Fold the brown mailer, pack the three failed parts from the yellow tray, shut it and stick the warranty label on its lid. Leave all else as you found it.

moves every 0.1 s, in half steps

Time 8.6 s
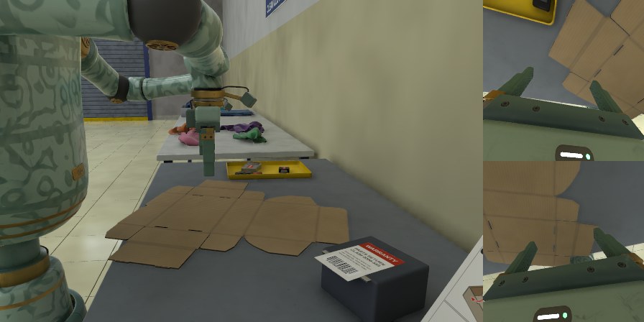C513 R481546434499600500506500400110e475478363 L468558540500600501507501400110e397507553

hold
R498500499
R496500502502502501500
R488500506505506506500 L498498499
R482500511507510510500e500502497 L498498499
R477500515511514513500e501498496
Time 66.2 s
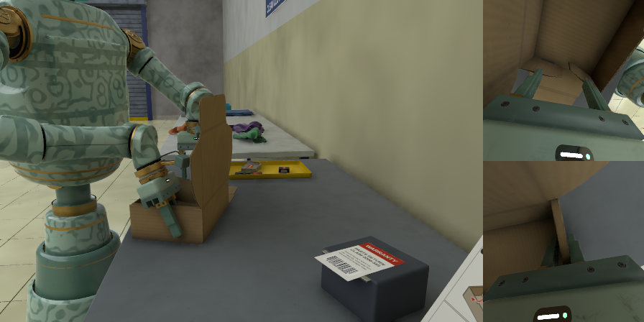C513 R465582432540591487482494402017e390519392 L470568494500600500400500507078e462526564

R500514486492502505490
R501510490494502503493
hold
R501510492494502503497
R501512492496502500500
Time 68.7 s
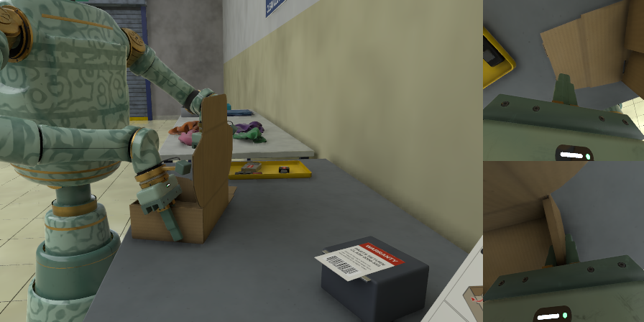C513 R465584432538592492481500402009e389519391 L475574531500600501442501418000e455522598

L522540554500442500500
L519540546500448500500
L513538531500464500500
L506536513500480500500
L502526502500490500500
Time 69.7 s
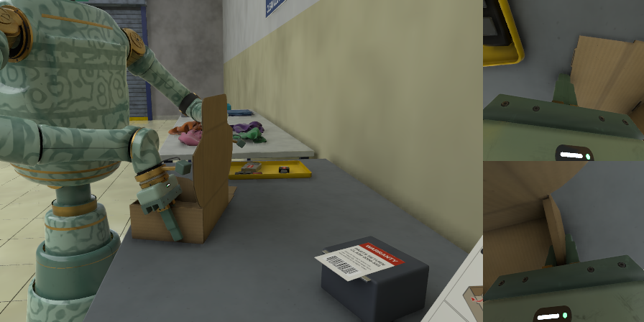C513 R465584432538592493481500402009e389519391 L478587538500600501475501403000e449524603

L496504480500500500500
hold
hold
L499496488491502487500
L499488490485502471500
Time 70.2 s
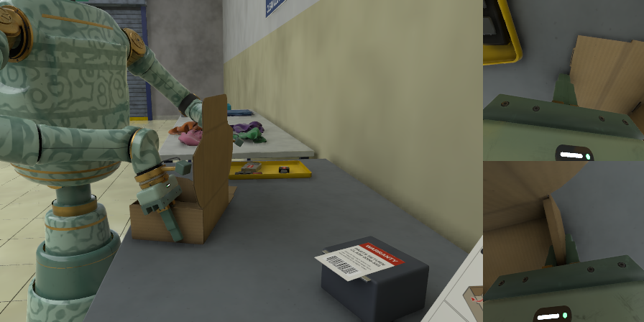C513 R465584431538592493481500402009e389518391 L479586537508600500475502403000e449525603

L497480492478500468500
L495476490473500473500
L496470486469498477500
L496464484466496482500
L496456478463494492500
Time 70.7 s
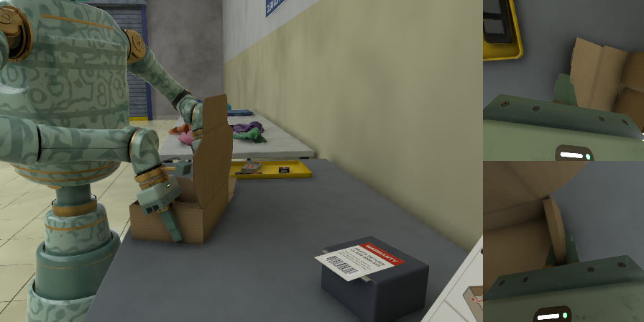C513 R465584431538592493482500402009e389518391 L478578535530592476477482404000e440521616

L493446475462492502500
L492438465463494510500
L491432455465498514510
L488432443471502515500
L487440435482508518540
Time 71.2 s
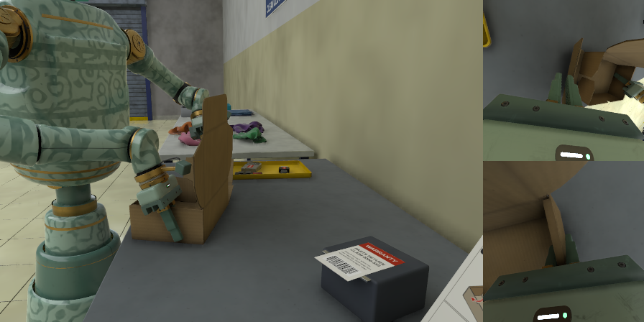C513 R465584431538592493482500402009e389518391 L475561524522584450484453413023e440515620

L487462433494510517535
L487490437502510516540
L489512439506510515536
L490526443508508515512
L487526439508508515500
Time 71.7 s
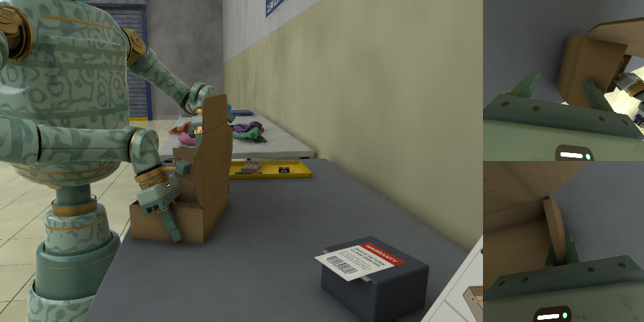C513 R465584431538592493482500402009e389518391 L472562507504587451484453413085e450522604

L487524437507508513487e524530423
L489528437507508513500e518528424
L489530441506508513479
L491518455501506508500
L495506472
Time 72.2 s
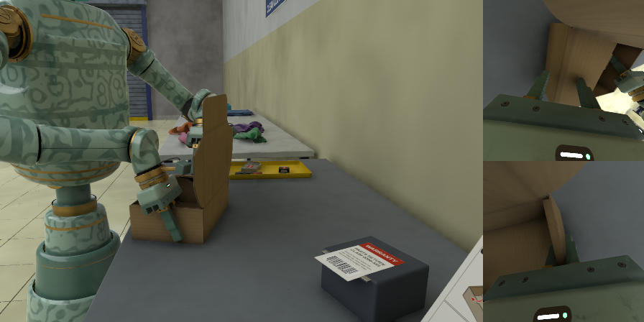C513 R465584431538592493482500402009e389518391 L469567492491589455483454413054e455528586

hold
L500500496
hold
hold
L506510497511498489497
L510516497522498477494
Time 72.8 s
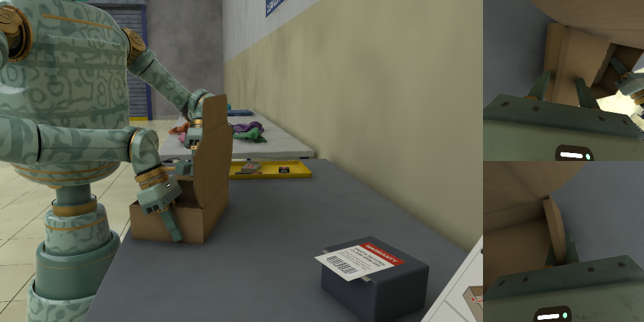C513 R465584431538592493482500402009e389518391 L469568491497591460481460410048e456528583

L512520499525498473500
L514522498525496471496
L516524500525496471500
L520530502525494471492
L525544503525492471500
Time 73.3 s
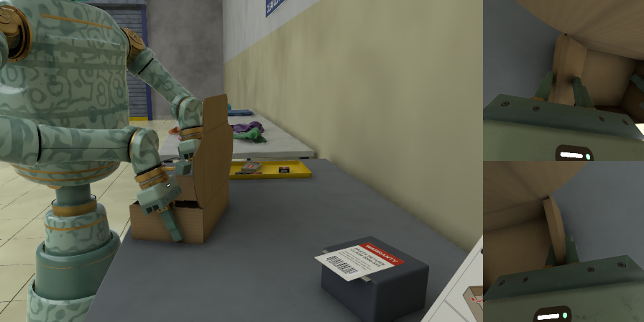C513 R465584431538592493481500402009e389518391 L474575490523596482477487403037e458529573

L522548502521492474496
L520544502515494476500
L518536502510496479489
L513522509511498487500
L507518513513500494490
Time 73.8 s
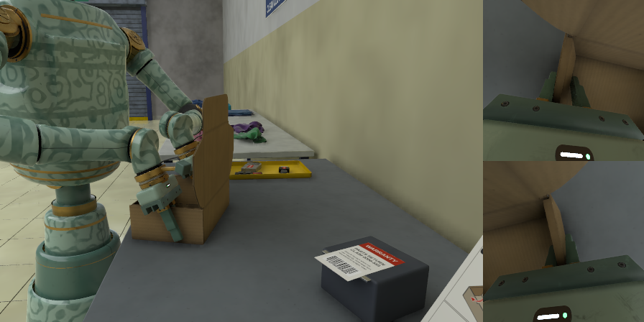C513 R465584431538592492481500402009e389518391 L477582491541591495481503402028e455532566

L508518519514500498490
L509518523514498498490
L509518523514498498500
L508518519512498499490
L507516513510498501490
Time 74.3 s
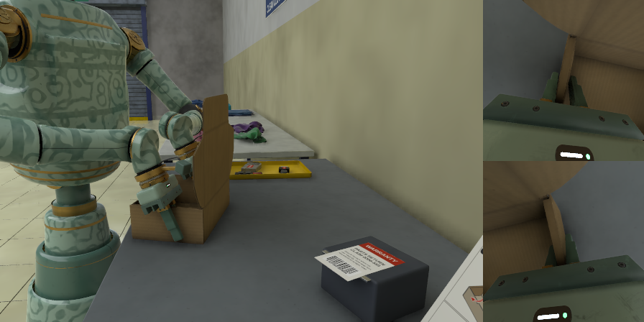C513 R465584432538592492481500402009e389519391 L478582493542591498481507402020e455533566

L505516511510500501490
L505514510508500499490
L503512508506498499492
L502510502506498501493
hold
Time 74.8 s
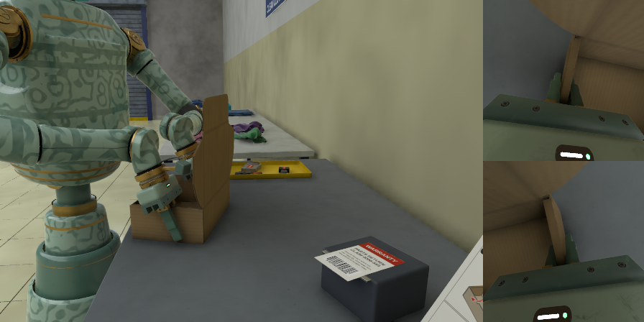C513 R465584432538592492481500402009e389519391 L478583494542591499481507402011e455533566

hold
L502514502504500502507
L502518502
L502522502506498501500
L500524502504498502507
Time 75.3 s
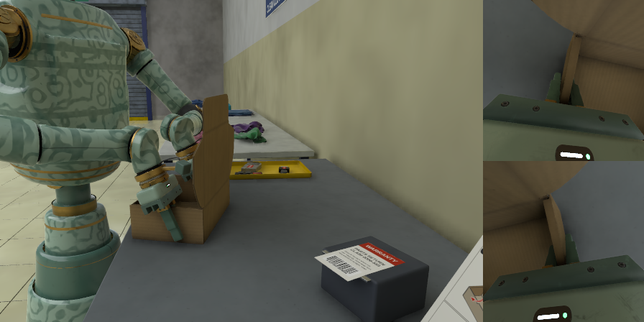C513 R465584432538592492481500402009e389519391 L478584494541591498481506402012e455533567

L502528502
L502530502
L502530502
L504530502
hold
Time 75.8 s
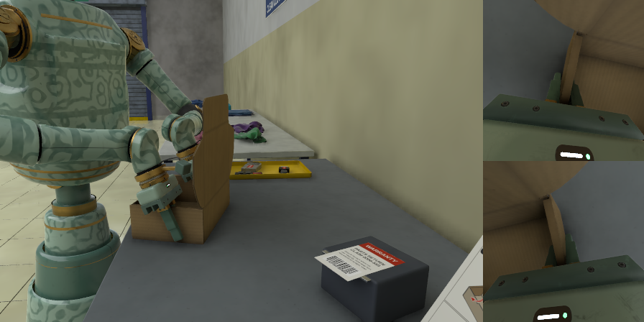C513 R465584432538592492481500402009e389519391 L478584494539592498480507402012e455533566

hold
R502504498 L504514500496498496500
R504502502 L506502499490498497500
R515500512500496496500 L513500513492498497500
R529500527500494496500 L519502528496496496507
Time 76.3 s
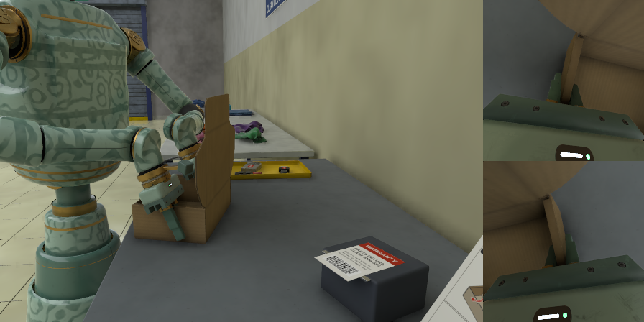C513 R467584433538592493482500402009e390519392 L479584495540592495483502402010e455533569

R536500534500494496500e532506521 L522504536498496498500e508488533
R534500534500494496500 L522504538500496500507
R534500534500494496500 L522504536500494500500
R534500534500494496500 L522504536500494500500
R534500534500492496500 L520504538500494500500
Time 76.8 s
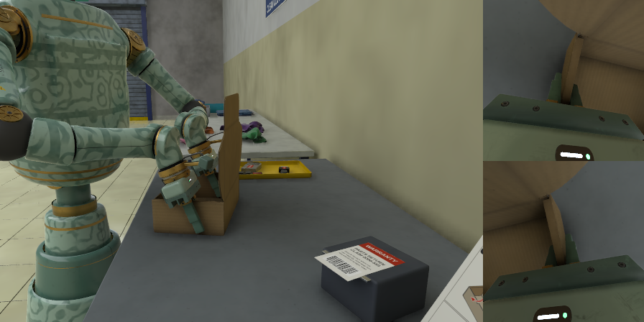C513 R476584443538592495488500401009e400521399 L485584505540592496488501401009e456530578

R532500531 L520504534500494498500
R518500520500496496500 L513504523
R507500507
hold
hold
R502496500500500496519 L502500502500500500518
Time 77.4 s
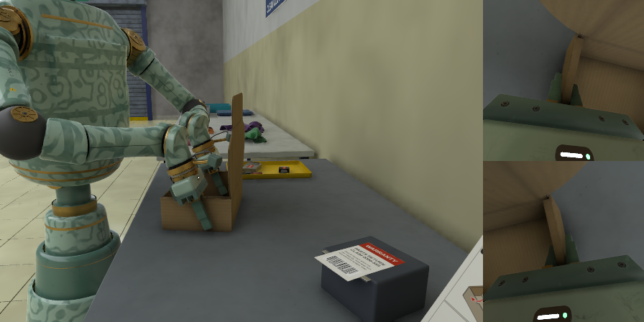C513 R480584446538592496490500401009e404521402 L487584509540591497490501401009e456529582

R498486500498500496520 L500488502500500502519
R488448499499500506500 L488450501501500508500
R476408501502500516500e517454474 L474412505502500516512e526472501
R472394499506500519500e521442470 L471402515502496520500e535460506
R473400495510500521509 L479412530500488520537
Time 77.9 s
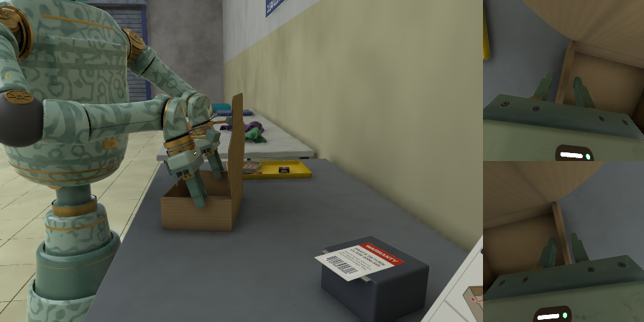C513 R476567446531595497490501401029e406513397 L483568510531595498491501400040e461524583

R480418486522502518500 L493444565498470518500
R485434475530506515506 L509474598496454515521
R487438473534506514500 L522492612493446513500
R487438471536506512507 L533502613493442511500
R489440471536506512500 L542508612495442511500
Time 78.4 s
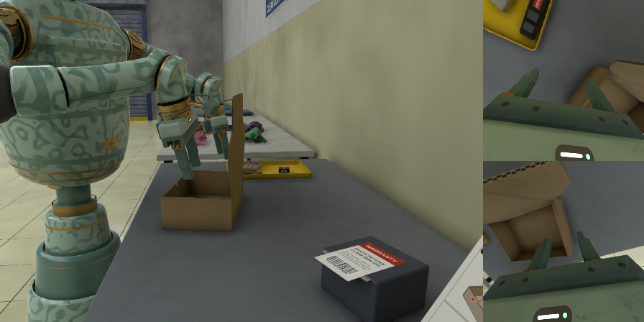C513 R471547440518596523484526405051e401503388 L487561535519598503533497406090e459513603

R489442471536506512506 L546510610495444511500e465470568
R489440471536506512500 L548512609495444511500
R489440471535506510506 L548512609495444509500
R491438471535506510500 L550510609493444509500
R491438471536506512507 L550510605493444509500
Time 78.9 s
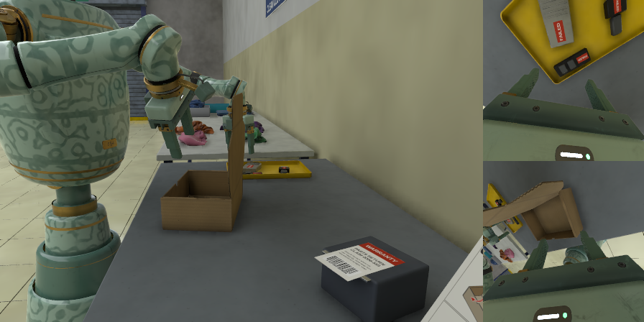C513 R469531432511584553475554419063e394496382 L500564566507600504577497437090e451504619

R489438471536506512500 L550512605495444509500
R489442471533506510500 L545510600495448509500
R494464483521502506500 L527506561496468504500
hold
hold
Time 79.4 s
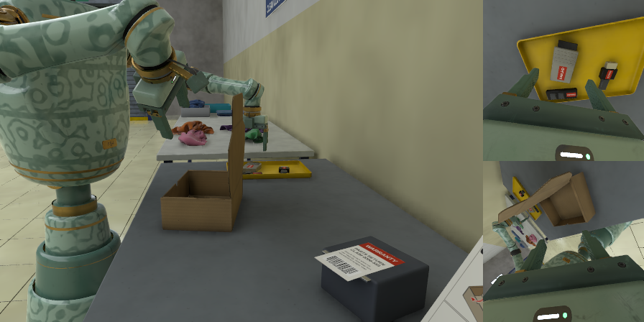C513 R467519426507571570468568435070e392493380 L509566586500600501595500469090e449500623

hold
hold
hold
R498500502 L500498500
R496500502
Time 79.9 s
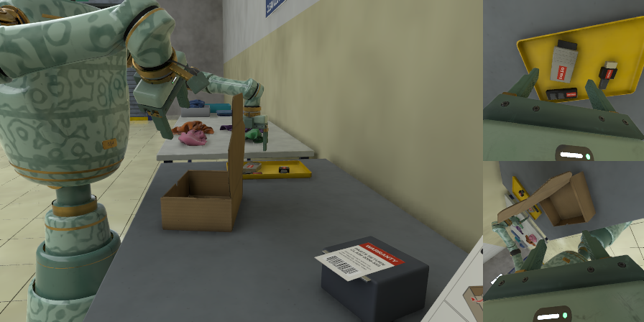C513 R467519426507571570468568434070e392493380 L509566585500600501595500468090e449500623

hold
hold
hold
L500530504500498500500
L501560508500496500500
L499564506
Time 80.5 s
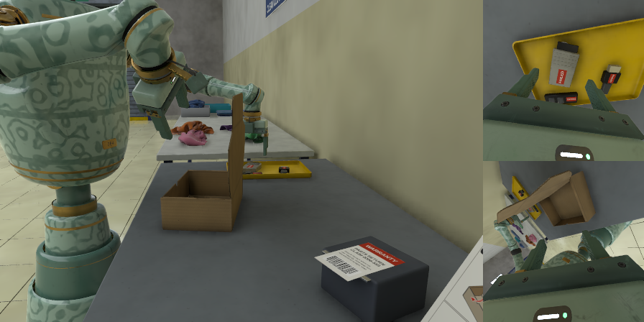C513 R467519426507571570468568434070e392493380 L510572586500600501595500470090e448503621

L498552504
L498544502
L500536502
L500522500
hold
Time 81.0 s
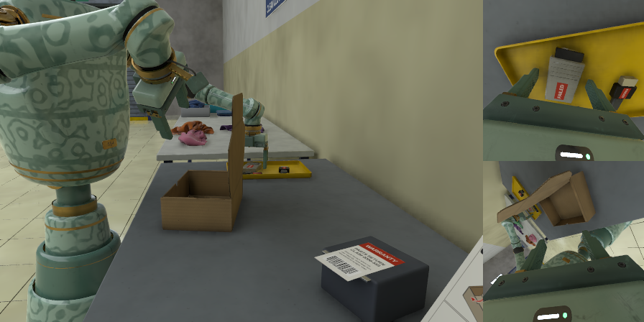C513 R467519426507571570468568434070e392493380 L510584587500600501595500470090e448508619

hold
L498498500500500500460
L500500500500500500460
L500500500500500500460
L500500500500500500460
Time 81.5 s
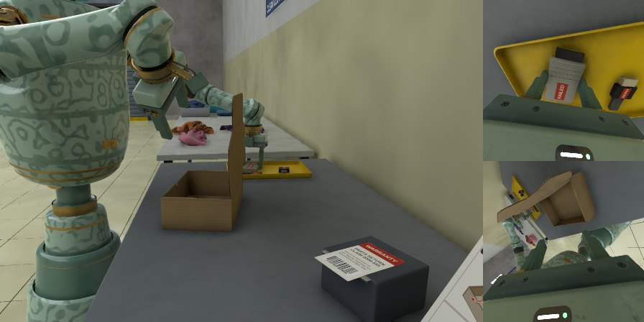C513 R467519426507571570468568434070e392493380 L509584587500600501595500470057e448508619

L500500500500500500490
L498500500500500500490
L498500500500500500490
hold
hold
L500500500
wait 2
L500452500
L495408494
L484402482500506500500
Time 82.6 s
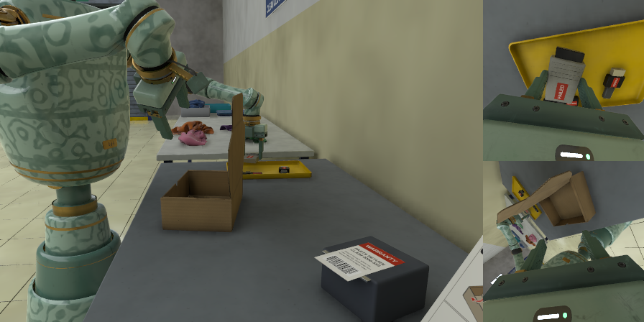C513 R467519426507571570468568434070e392493380 L509571586501600501595500469057e448503621

L472420463500514500500
L457446440498522502500
L441468422500530502500
L432480409500534500500
L429486401498536502500
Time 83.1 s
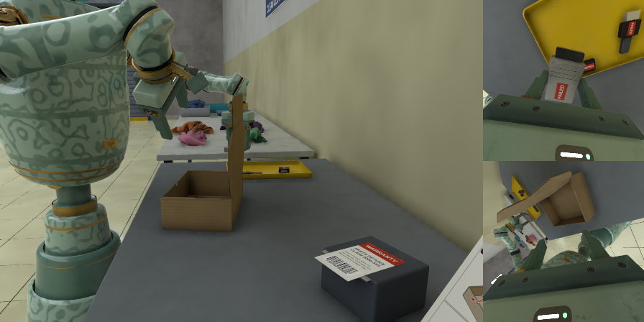C513 R467519426507571570468568434070e392493380 L495561566501600501584500446057e449500622

L432490397498536502500
L440492396500536500500e531542448
L452494391500538500500
L465496387500538502500
L475496382498536502500
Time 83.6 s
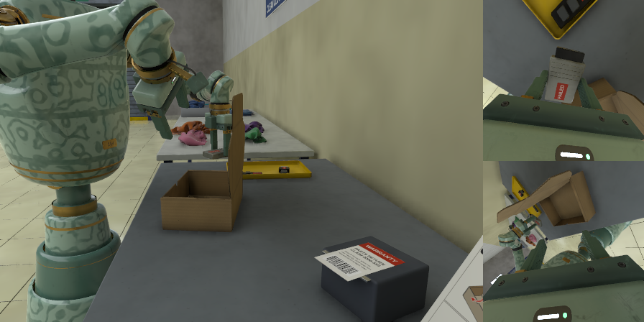C513 R467519426507571570468568434070e392493380 L482560536500600502560501420057e459510606

L483498379498536500500
L487498381498536498500e534528390
L487498379498536498500e526526385
L485500379500536500500e519518383
L487498379500536500500e511512380
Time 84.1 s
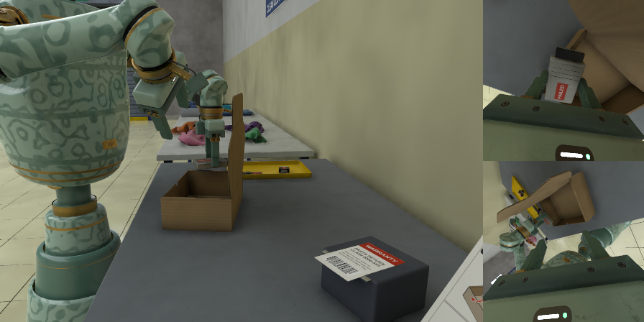C513 R467519426507571570468568434070e392493380 L478560502500600502529502404057e468517575

L489498379498536500500e499508383
L487500379498536500500e489504382
L487500379498536498500e481500381
L487502385498536498500e472498388
L490522411498528498500
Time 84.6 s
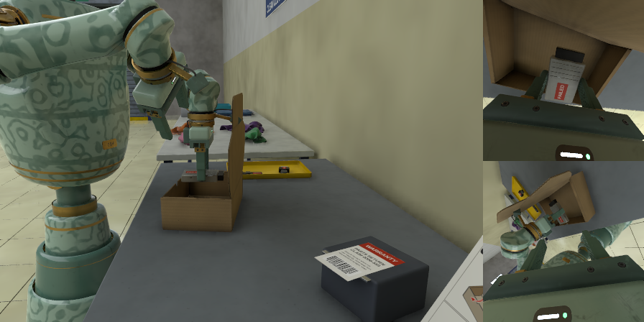C513 R467519426507571570468568434070e392493380 L475561469500600502495502400057e465517542

L495548440496518498500
L499572474
L499586494
L500580502
L500564504
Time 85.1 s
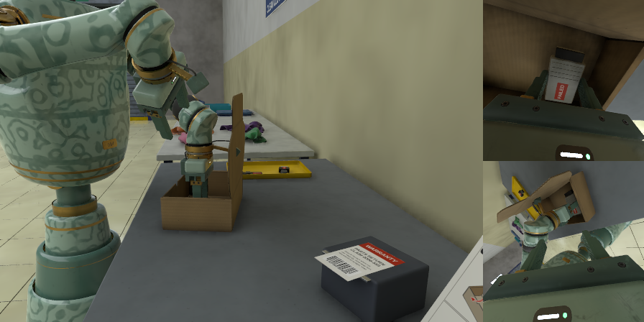C513 R467519426507571570468568434070e392493380 L474580464500600501490501401057e456523533

L502542504
L500524504
L500508504500500500500
hold
R500500500
hold
L500498500
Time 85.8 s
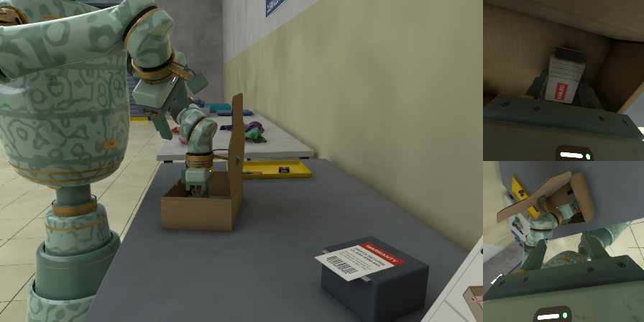C513 R467519426507571570468568434070e392493380 L474584464500600501490501401057e454524533

hold
hold
hold
L500500502500500500511
L500502502
L498502504
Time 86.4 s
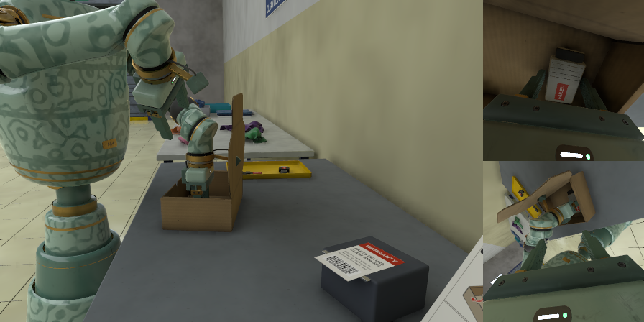C513 R467519426507571570468568434070e392493380 L474585464500600501490501401068e454524533

L498476504
L500442502
L500414504500498500500
L499402510
L504418538502490500500
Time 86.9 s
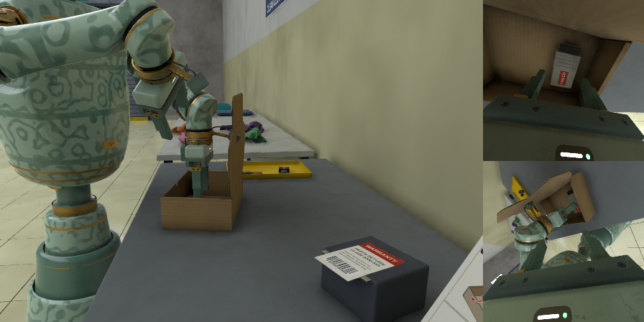C513 R467519426507571570468568434070e392493380 L474568465501600500491500400068e459520535

L508450572504480500500
L511478599504472498500
L512494613506468497500
L513498621506464497500
L514500623506464497500e512494613
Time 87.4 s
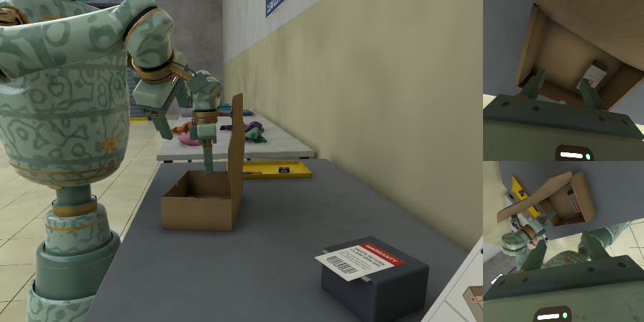C513 R467519426507571570468568434070e392493380 L478561491504600503517503402068e468518560

L513500621504466498500e500492611
L514500623504464496500e494486611
L514500623506464495500e488482608
L513502621506466497497e479480605
L517500619506466497500e473476602
